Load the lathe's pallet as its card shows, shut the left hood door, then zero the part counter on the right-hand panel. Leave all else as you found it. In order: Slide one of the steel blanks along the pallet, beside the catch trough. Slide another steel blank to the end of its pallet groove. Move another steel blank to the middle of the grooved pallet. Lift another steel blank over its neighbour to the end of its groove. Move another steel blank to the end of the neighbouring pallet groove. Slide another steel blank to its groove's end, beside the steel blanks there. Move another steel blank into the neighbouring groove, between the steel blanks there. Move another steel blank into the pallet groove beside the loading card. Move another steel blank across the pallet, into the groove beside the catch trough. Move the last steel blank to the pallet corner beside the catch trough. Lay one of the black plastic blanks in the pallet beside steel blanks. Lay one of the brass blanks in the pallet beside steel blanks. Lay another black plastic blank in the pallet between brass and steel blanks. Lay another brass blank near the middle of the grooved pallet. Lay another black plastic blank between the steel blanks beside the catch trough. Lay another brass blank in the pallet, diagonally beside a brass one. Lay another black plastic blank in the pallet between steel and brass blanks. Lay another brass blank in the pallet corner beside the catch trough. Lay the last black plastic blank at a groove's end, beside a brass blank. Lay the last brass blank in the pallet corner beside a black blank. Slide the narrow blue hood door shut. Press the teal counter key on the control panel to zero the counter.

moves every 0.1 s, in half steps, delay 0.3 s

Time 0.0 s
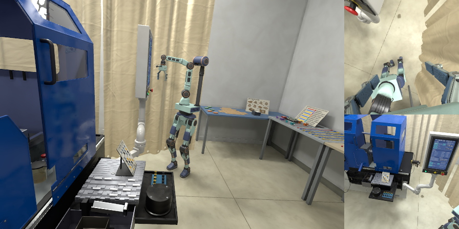C515 R470541809500600501431499572138e557488815

hold
B497503505
B488509516
B476517530
B467523541
B464526546
B465525545
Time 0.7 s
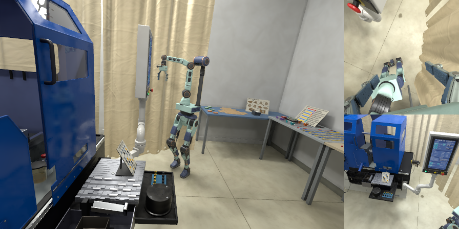C515 R477542805501600501428500569138e563488815

B471521538
B480514526
B492506511
B502501502
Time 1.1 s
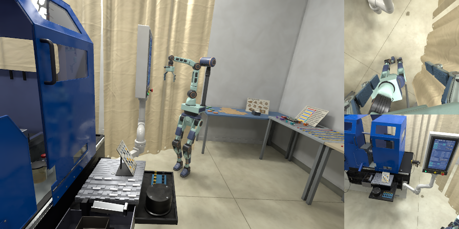C515 R499541798500600501419499559138e582488819

B508502499
B511505501
B515509503
B519511504
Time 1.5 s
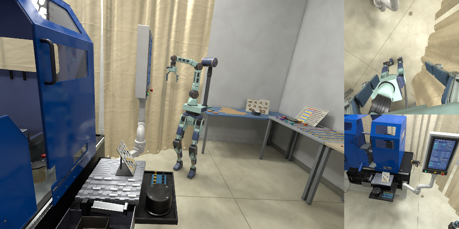C515 R501541796500600501418499557138e584488819

B523513505
B526516506
B530518507
B534520507
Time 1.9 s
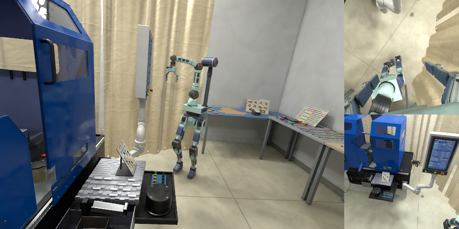C515 R500541785500600501417500556138e583488809

B538522508
B542524509
B544526509
B547528509
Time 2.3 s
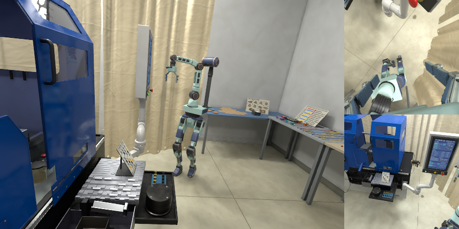C515 R500541766500600501416500554138e582488792

B550529510
B553531511
B555532512
B557533512
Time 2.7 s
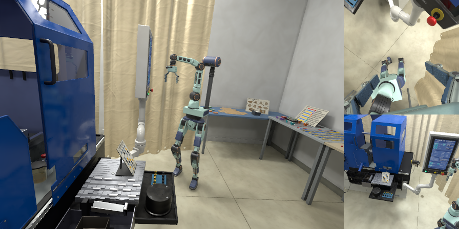C515 R500541740500600501414499552138e582488768

B559534512
B560535513
B560536513
B563537513
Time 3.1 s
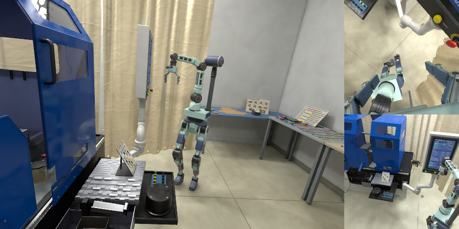C515 R501541712500600501413500549138e582488747

B564538513
B563537513
B563537513
B563537513
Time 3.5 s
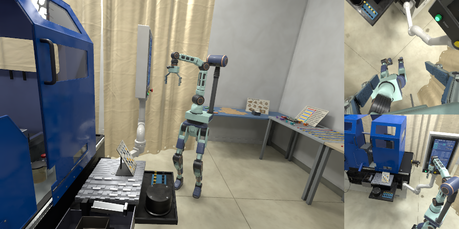C515 R504541672500600501411499545138e583488707

B564537514
B562537513
B561536513
B560535512
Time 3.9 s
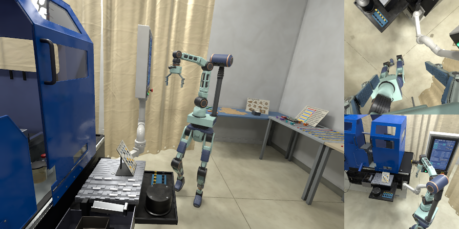C515 R508541637500600501409499541138e586488675

B558534512
B556533512
B554532512
B551530511
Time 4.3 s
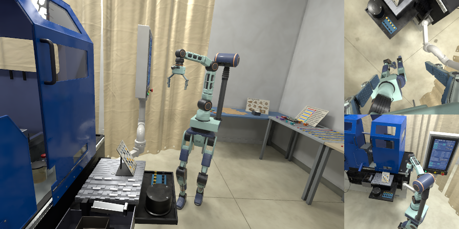C515 R513541603500600501407499538138e590488644

B549529510
B547527509
B544525509
B540523509
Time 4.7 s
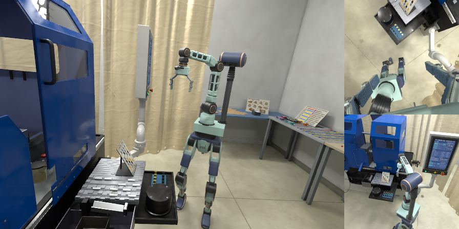C515 R519541574500600501406499535138e594488618

B537521508
B533519507
B529517506
B526515505
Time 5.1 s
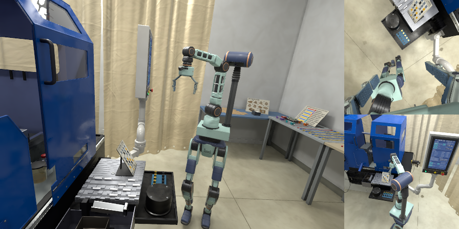C515 R524541552500600501405499532138e598488597

B522513504
B517510504
B513507503
B509505502
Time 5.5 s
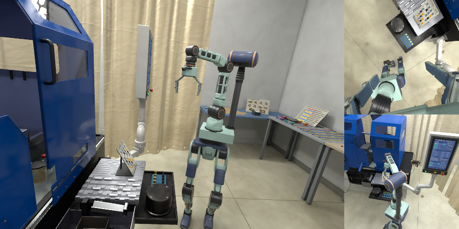C515 R528541537500600501405499531138e601488584

B505503501
B502502499
B502503494
B505506487
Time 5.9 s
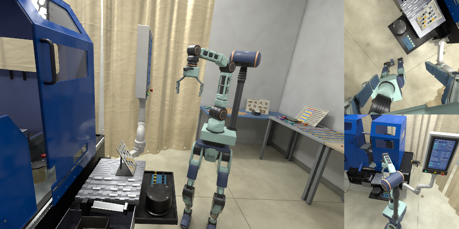C515 R529541532500600501405499530138e602488579

B509510480
B512514474
B515516468
B518519461
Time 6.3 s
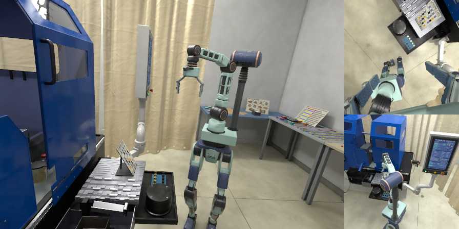C515 R529541532500600501406500533138e603488576

B520522455
B522525451
B525527446
B527528442
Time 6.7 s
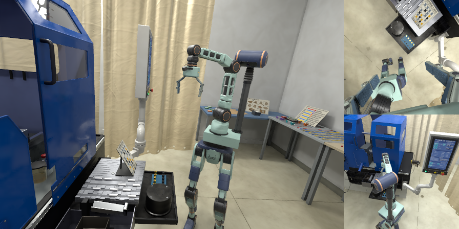C515 R529541531500600501410500544138e608488566

B529530438
B531532433
B532534430
B533535429
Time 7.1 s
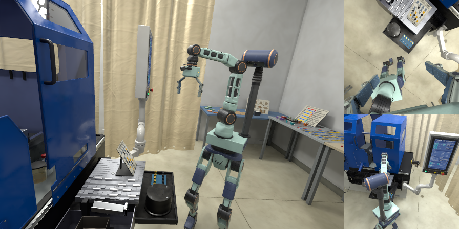C515 R529541529500600500419500559138e612488550

B534535427
B535536425
B535536425
B535536426
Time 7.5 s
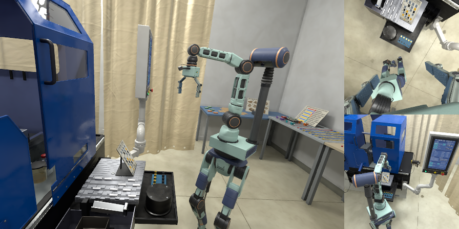C515 R528541527500600500434500575138e614488529

B535536426
B533535428
B533534429
B532533431
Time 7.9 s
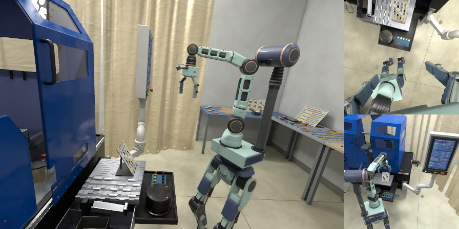C515 R526541525500600500453500588138e611488508

B530532434
B528530437
B527528442
B525526447
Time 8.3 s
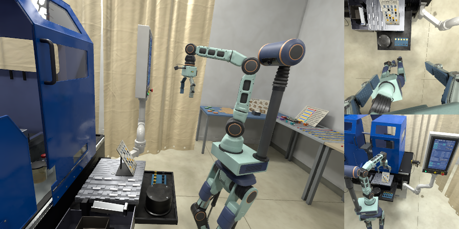C515 R525541524500600500473500596138e604488489

B522524452
B519521457
B516518463
B514516469
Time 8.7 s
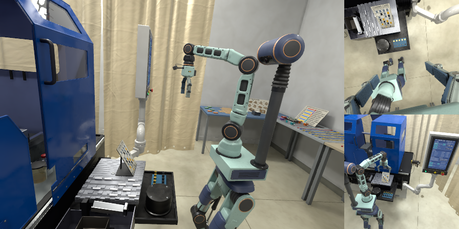C515 R523541524500600500490500599138e595488476

B511512476
B508509482
B505506489
B502503495
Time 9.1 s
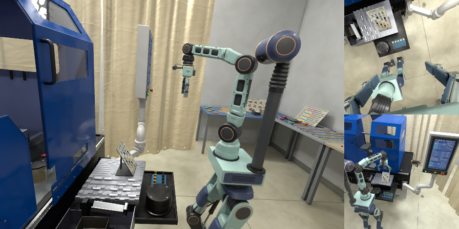C515 R522541523500600501499499600138e589488469

hold
hold
hold
hold
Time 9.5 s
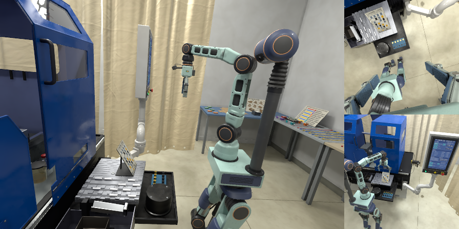C515 R522541523501600501502499600138e588488467

R493506493500500500460
R484516484500500500460
R467530469500500500460
R454540456500500500460
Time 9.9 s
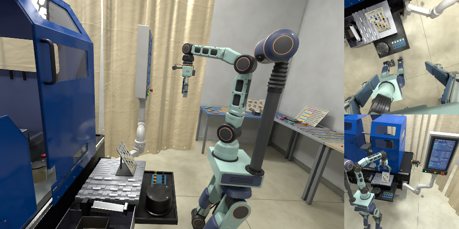C515 R522542523500600501501499600138e588488467

R443550447500500500460
R438554443500500500460
R436556442500500500460
R437558439498500501460
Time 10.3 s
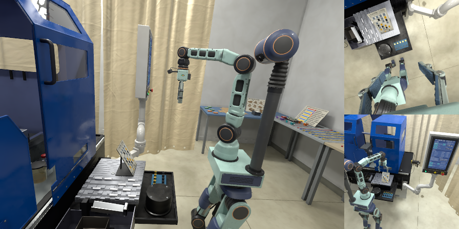C515 R512550514501600501501499600092e586488468

R440556437499500503467
R445554433500502507500
R450556425500504510500
R456552421499504513500
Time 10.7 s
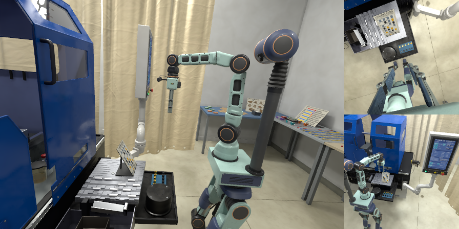C515 R498563501501600501501499600034e580489471

R463550416501504516500
R472548413502506521500
R483544407502508525500
R492538414502508525500
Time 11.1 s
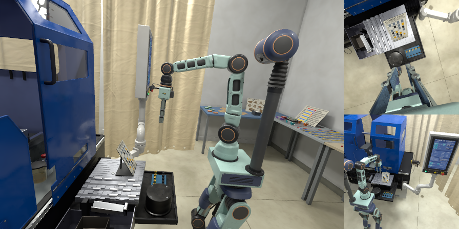C515 R487575483493600502504498600030e578489470

R497522449500504517500
R499506484
R498498501498500501500e504500509
Re500500514
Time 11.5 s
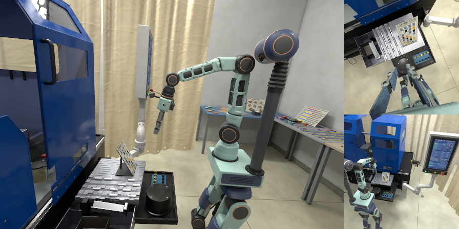C515 R485583466477597505510498600030e584488466

hold
hold
Re501500512
hold
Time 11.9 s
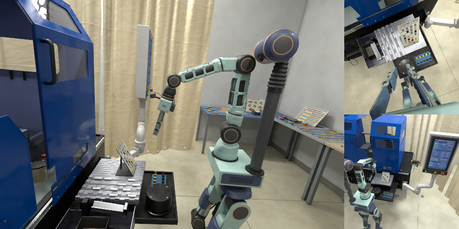C515 R485583466477597504509498600030e585488468

hold
Re500498510
hold
Re500500510
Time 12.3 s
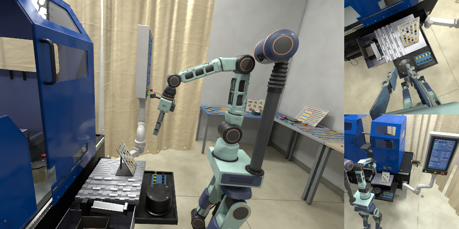C515 R485583467477597504510498600030e585489470

R502504492499502503500
R500500500500500500500
hold
hold
